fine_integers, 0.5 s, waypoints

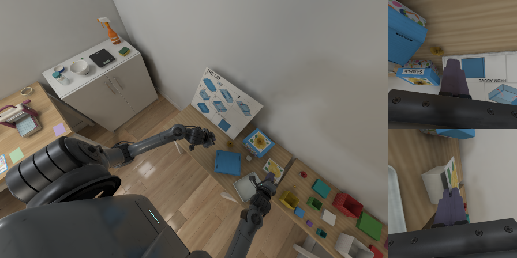R 555 -230 72, 91 0 -41, 41 0 91, 2. L 464 140 123, 52 -21 -83, 40 91 2, 0. Base. Camera 202 42 856, 29 28 -92, 71 -71 0
55451,-23045,7223,15154,15199,9785,179,46401,14025,12273,5359,24998,-1329,0,0,0,0

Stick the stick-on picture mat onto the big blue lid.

54304,-22741,9242,15241,15266,9699,0,46501,13017,12807,5362,25007,-1329,0,-4,21,0
